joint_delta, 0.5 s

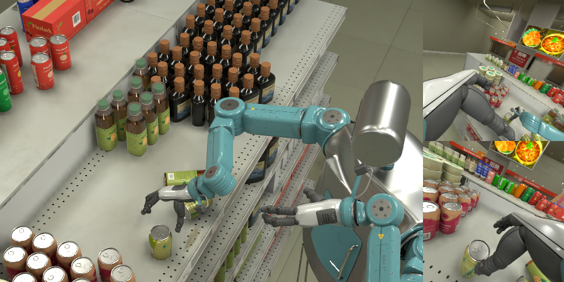R joints 79 43 -80 112 -147 98 -66, 529 -224 130, 33 9 -94, 68 -72 17, 89, tips 15 -3 124, 21 105 124, 4 97 125. L joints 94 42 -31 136 79 -94 126, 321 78 452, 20 -86 -48, -97 -23 0, 96, tips 15 12 123, 21 -106 124, 4 -106 125. Torso joints 693. Camera 827 932 1541, -26 -68 -68, -94 33 2

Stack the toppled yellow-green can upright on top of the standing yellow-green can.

R505501502501507503496496t500500500i500492501m500500500 L501500500500501499500500
